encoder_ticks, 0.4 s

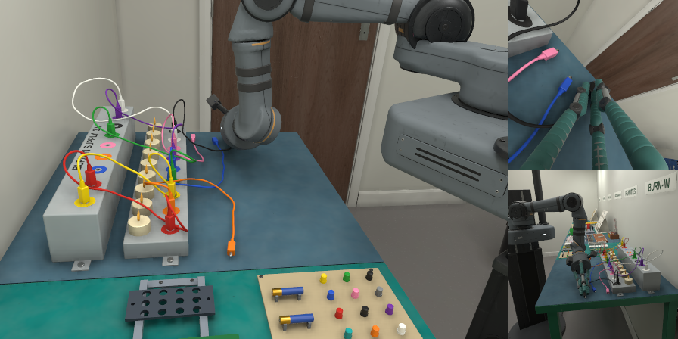R joints 0 -54 76 111 -131 80 -104, 640 132 19, 84 -33 -42, 39 -16 91, 14. Torso joints 768. Base. Camera -219 686 415, 72 -54 -44, -57 -82 6
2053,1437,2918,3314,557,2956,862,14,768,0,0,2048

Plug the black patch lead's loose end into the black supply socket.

2035,1437,2738,3394,691,2862,947,0,768,0,0,2048
